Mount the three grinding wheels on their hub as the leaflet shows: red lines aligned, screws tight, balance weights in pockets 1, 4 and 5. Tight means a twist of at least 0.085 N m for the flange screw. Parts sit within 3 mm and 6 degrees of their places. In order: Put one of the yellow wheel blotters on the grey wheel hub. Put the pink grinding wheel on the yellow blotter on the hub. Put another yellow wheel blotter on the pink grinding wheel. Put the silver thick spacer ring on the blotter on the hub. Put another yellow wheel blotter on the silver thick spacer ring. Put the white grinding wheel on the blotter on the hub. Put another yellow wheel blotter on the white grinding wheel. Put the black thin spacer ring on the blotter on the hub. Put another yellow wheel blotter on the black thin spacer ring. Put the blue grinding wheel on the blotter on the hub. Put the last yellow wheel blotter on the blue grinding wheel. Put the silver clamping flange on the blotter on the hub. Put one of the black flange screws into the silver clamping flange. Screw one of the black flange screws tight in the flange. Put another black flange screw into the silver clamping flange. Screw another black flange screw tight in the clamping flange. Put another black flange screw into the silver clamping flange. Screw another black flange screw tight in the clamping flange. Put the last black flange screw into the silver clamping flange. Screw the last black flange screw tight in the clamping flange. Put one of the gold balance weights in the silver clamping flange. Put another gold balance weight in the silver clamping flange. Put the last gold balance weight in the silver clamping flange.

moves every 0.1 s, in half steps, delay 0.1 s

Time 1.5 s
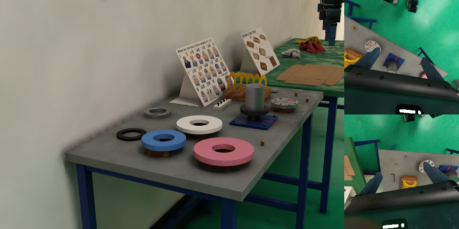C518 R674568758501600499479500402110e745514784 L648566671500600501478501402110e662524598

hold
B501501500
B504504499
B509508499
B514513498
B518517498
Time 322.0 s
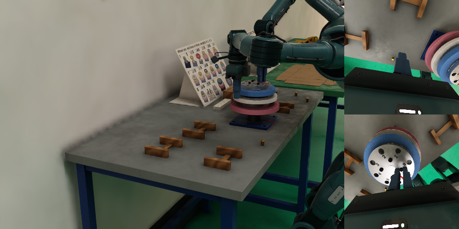C518 R589608690501600499587500550009e636517737 L556610644500600500549500587000e564554569

R500500502502514500500
R500500502500526500500
R500500502500530500500
R500500502500526500500
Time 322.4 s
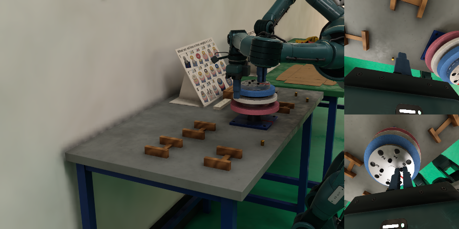C518 R589608691501600500591500542009e637516736 L556610644500600500549500587000e564554569

hold
hold
R500500500500502500500
hold
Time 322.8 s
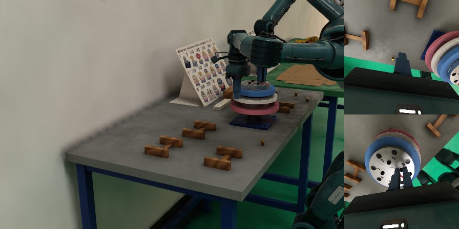C518 R589608691501600499595500531009e637515735 L556610644500600500549500587000e564554569

hold
R500500500500514500500
R500500500500526500500
R500500500500530500500
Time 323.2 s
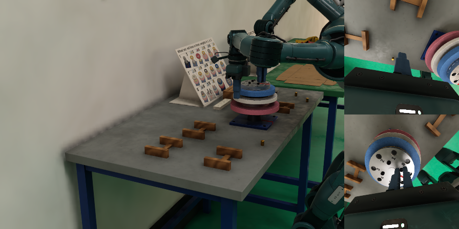C518 R589608691501600499596500527009e637515734 L556610644500600500549500587000e564554569

R500500500500524500500
R500500500500514500500
hold
hold
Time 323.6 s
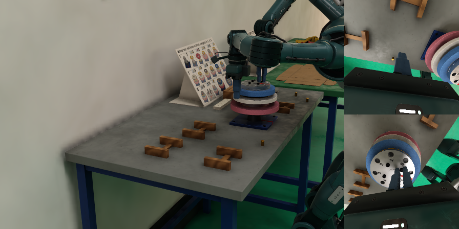C518 R589608691501600500599500511009e637513733 L556610644500600500549500587000e564554569

R500500500500514500500
R500500500500526500500
R500500500500530500500
R500500500500524500500
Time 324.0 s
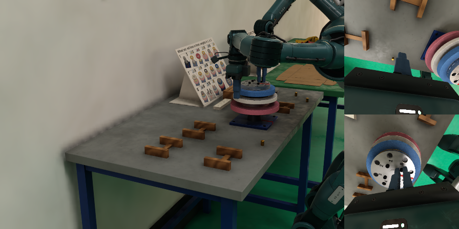C518 R589608691501600500600499501009e638512732 L556610644500600500549500587000e564554569

R502500500500514500500
hold
hold
R502500500500500500510
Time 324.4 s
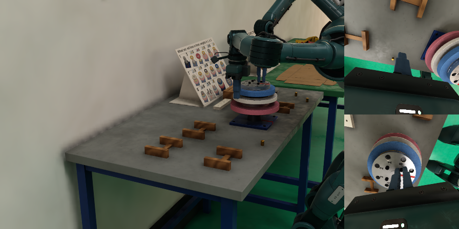C518 R588608691500600500599500489008e638511730 L556610644500600500549500587000e564554569

R502500500500500500509
hold
hold
hold
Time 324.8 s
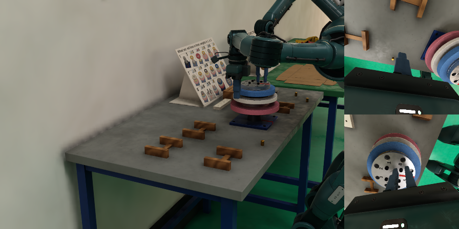C518 R589608691500600500599500489017e638511730 L556610644500600500549500587000e564554569

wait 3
R500500500500478500500
R500500500500450500500
R500500500500420500500
R498500500500400500500
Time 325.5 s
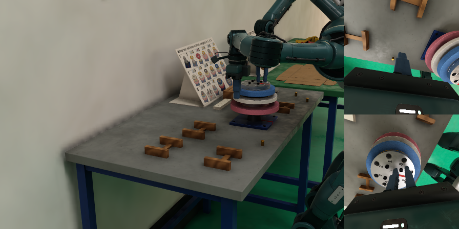C518 R589608691501600500600499506017e638513732 L556610644500600500549500587000e564554569

R498500502502390502500
R500500500502388502500
R502500500500386500500
R500502500500386500500
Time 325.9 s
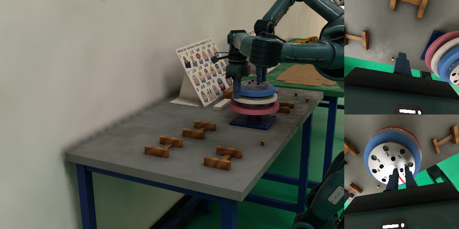C518 R589608691500600500568500573017e636519740 L556610644500600500549500587000e564554569

R500502500500386500500
R500500500502390500500e494526517
R500500500502410500500
R500500500500434500500
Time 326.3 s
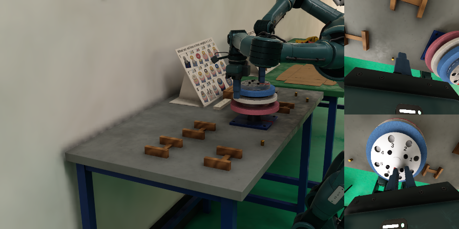C518 R589608691500600500493500600017e634527745 L556610644500600500549500587000e564554569

R500500500500464500500
hold
hold
hold
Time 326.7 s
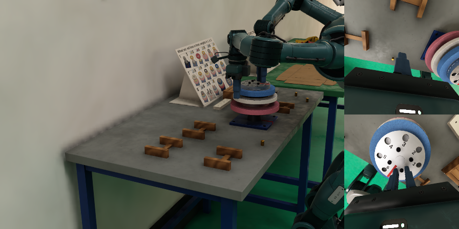C518 R589608691500600500463500593017e634529746 L556610644500600500549500587000e564554569

R500500500500500500483
hold
hold
hold
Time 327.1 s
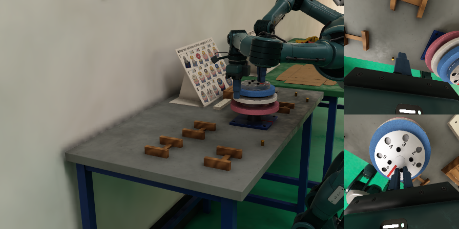C518 R589608691500600500463500593009e634529746 L556610644500600500549500587000e564554569

R500500498498504500500
R500500498498516500500
R500500498500530500500
R500500500500536500500
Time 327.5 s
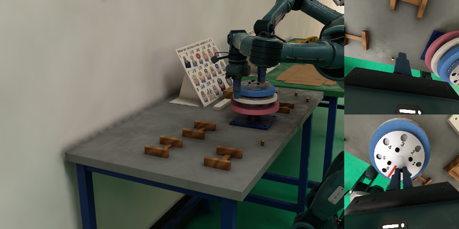C518 R588608691500600500470500596008e634529746 L556610644500600500549500587000e564554569

R500500500500538500500
R502500498500538500500
R500500500500500500500
hold
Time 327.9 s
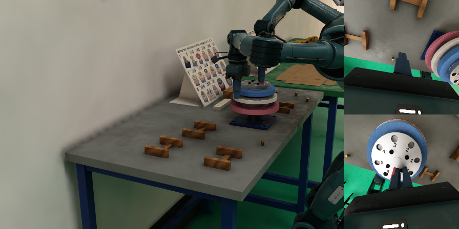C518 R589608691500600500495500600008e634527745 L556610644500600500549500587000e564554569

hold
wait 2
R500500500500502500500
R500500500500514500500
R500500500500526500500
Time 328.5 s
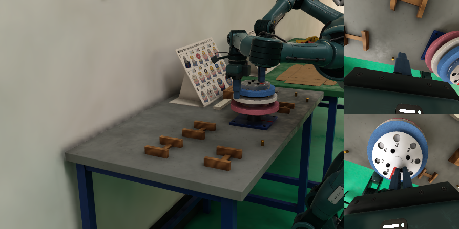C518 R589608691500600500487500599008e634527746 L556610644500600500549500587000e564554569

R500500500500530500500
R500500500500526500500
hold
hold
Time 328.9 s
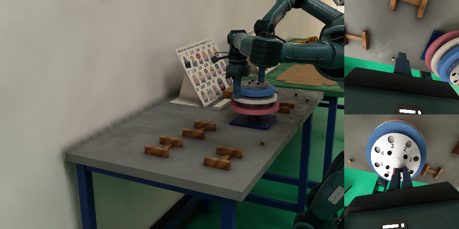C518 R589608691500600500505500600009e634526745 L556610644500600500549500587000e564554569

R500500500500502500500
hold
hold
R500500500500500500510
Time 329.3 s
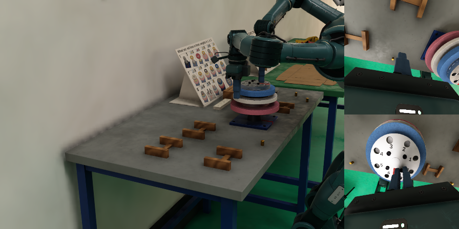C518 R589608691500600500507500600009e634526745 L556610644500600500549500587000e564554569

R500500500500500500509
hold
hold
R500500500500498500500
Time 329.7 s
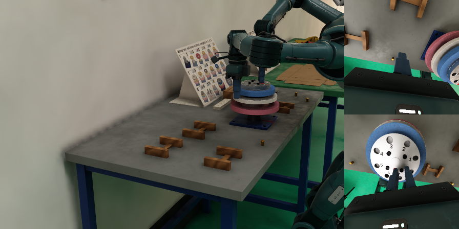C518 R589608691500600500508500600018e634526745 L556610644500600500549500587000e564554569

R500496500500490500500
R500490500500480500500
R496486501500462500500
R494484503500446500500
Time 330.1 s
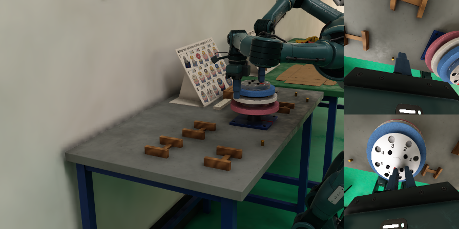C518 R589607691500600500500500600018e634526745 L556610644500600500549500587000e564554569

R487490508500436500500
R483496510500430500500
R480500511500426500500e493520507
R480500511500424500500
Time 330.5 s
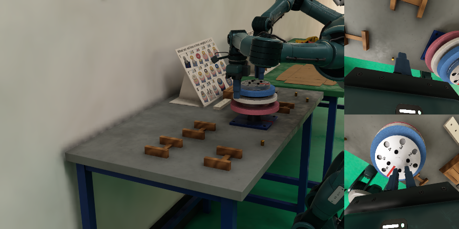C518 R586605692500600500458500591018e634530747 L556610644500600500549500587000e564554569

R480500513502426500500
R480502511500426500500
R485508508500428500500
R491514505500434500500
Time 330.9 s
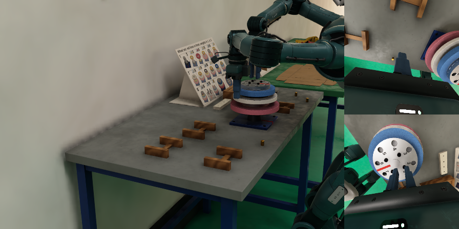C518 R582605694500600500417501556018e632534749 L556610644500600500549500587000e564554569

R498514502500450500500
R500512500500466500500
R500506500500482500500
hold
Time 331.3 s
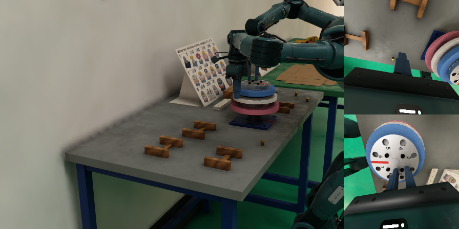C518 R581608695501600500402501521018e631539750 L556610644500600500549500587000e564554569

hold
hold
R500500500500500502483
hold
hold
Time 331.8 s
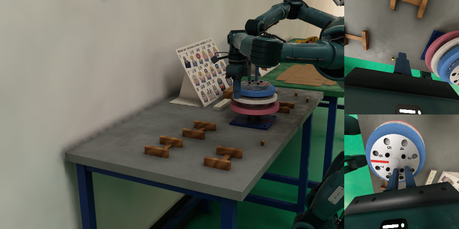C518 R581608695500600499402500518015e631539750 L556610644500600500549500587000e564554569

R502500498
hold
hold
R502500498500512498500
R502500498500534498500e501486492
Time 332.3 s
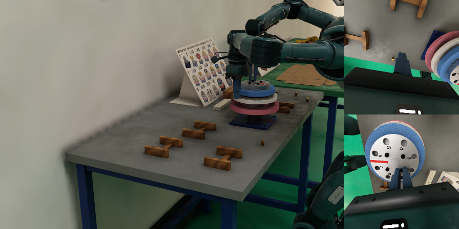C518 R580608695500600499402500518008e631539750 L556610644500600500549500587000e564554569

R502500498500564498500
R502500498500592500500
R502500498500608500500
R502500498498612500500
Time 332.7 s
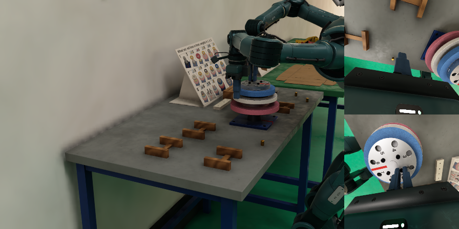C518 R580608695500600500417500556008e631536748 L556610644500600500549500587000e564554569

R502500498498614500500e504472486
R502500498498614500500
R500500498500602500500
R500500498500578500500
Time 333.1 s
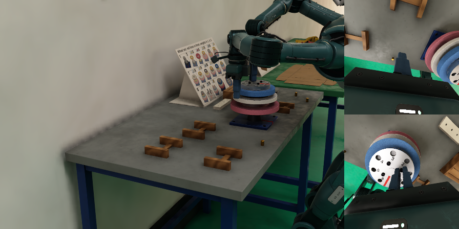C518 R581608695500600500485500599008e632530746 L556610644500600500549500587000e564554569

R500498498500550500500
R500498498498524500500
hold
hold
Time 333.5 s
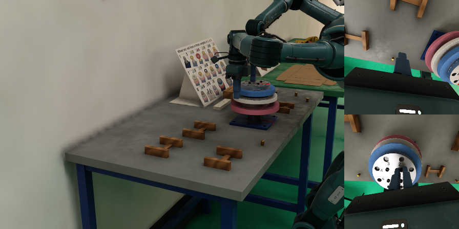C518 R581608695500600500524500597009e633528744 L556610644500600500549500587000e564554569

R500498498500500500510
R500498498500500500509
R500500500
hold
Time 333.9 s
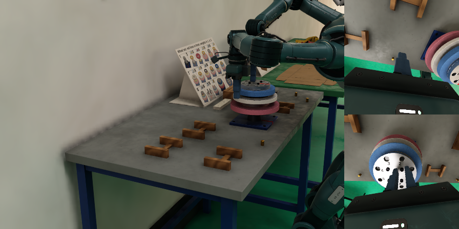C518 R581608695500600500525500597018e633528744 L556610644500600500549500587000e564554569

R500500502500498500500
R500496500500492500500
R500490500500482500500
R501486496500464500500
R503486490500450500500
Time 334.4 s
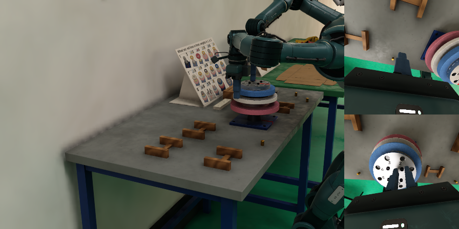C518 R581607695500600500519500598018e633528745 L556610644500600500549500587000e564554569

R505490478500438500500
R508496471502432500500
R509500465502428500500e488506486
R509500465500428500500
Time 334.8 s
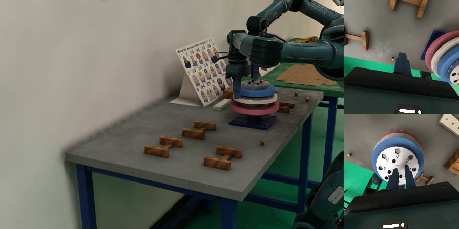C518 R582605691500600500477500597018e632530745 L556610644500600500549500587000e564554569

R509500465500428500500
R508504469500430500500
R507508477500432500500
R504514488500438500500
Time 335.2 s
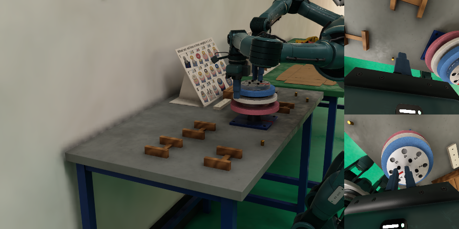C518 R584605684500600500431500573018e629532742 L556610644500600500549500587000e564554569

R503514496500454500500
R500512498500470500500
R500506500500484500500
hold
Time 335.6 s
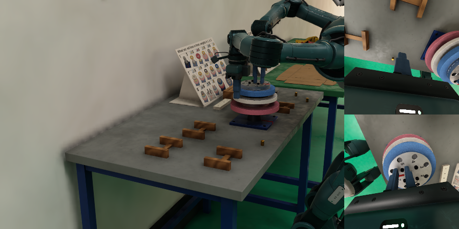C518 R584608682500600500411500545018e627536742 L556610644500600500549500587000e564554569

hold
hold
hold
R500500502500500500483
hold
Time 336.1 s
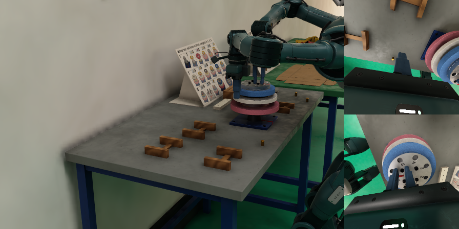C518 R584608682500600500409500542018e627536743 L556610644500600500549500587000e564554569

hold
hold
R502500498500504500500
R502500498500522500500
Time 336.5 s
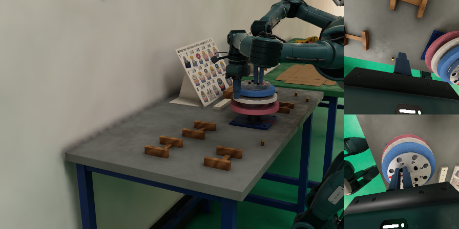C518 R584608683500600500409500542009e627536743 L556610644500600500549500587000e564554569

R502500498500546500500
R502500498500574500500e504478488
R502500498498596498500
R502500498498606498500
